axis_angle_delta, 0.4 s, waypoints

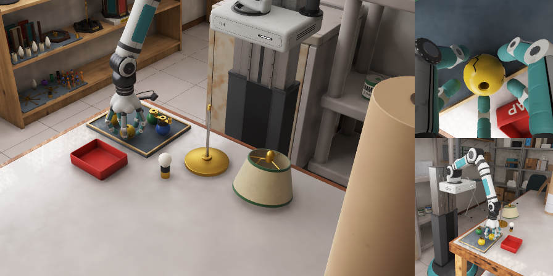R 581 -144 45, 0 0 -100, 100 0 0, 64, tips 0 -40 147, 38 -13 147, 23 32 147, -23 32 147, -38 -12 147. Base. Camera 1581 910 1005, -67 -48 -57, -60 80 4

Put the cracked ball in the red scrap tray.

position: 0.0 0.0 -0.2; rotation: -0.35 -0.94 0.05 0.2; gripper: 3.5; thumb: 0.0 0.8 0.0; index: -0.9 0.3 0.0; middle: -0.4 -0.6 0.0; ring: 0.5 -0.7 0.0; little: 0.9 0.3 0.0
base: 0.0 0.0 0.0
